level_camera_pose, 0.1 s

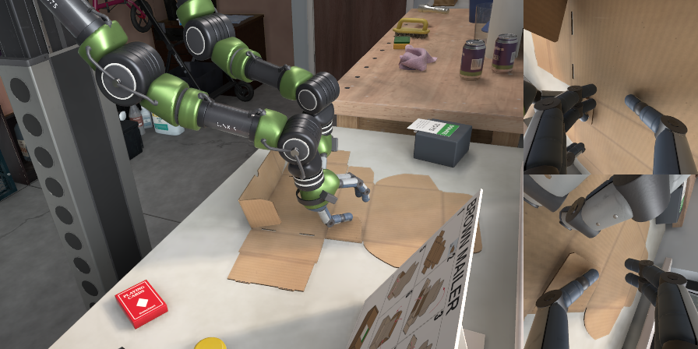R 154 563 835, 68 64 36, 56 -77 30, 36, tips 0 -26 145, 12 28 147, -12 28 147. L 85 574 910, -10 85 -51, 19 52 83, 39, tips 0 29 145, 12 -28 146, -12 -28 146. Base. Camera 607, -4 49 87, 100 8 0
R538641459568564536556423530036t500500500i500500500m500500500 L521644478490585449519552583039t500500500i500500500m500500500 B500500500

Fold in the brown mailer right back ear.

R539637457568564536556423530045t500491502i500499499m500499500 L520647478489585448518553583067t500526502
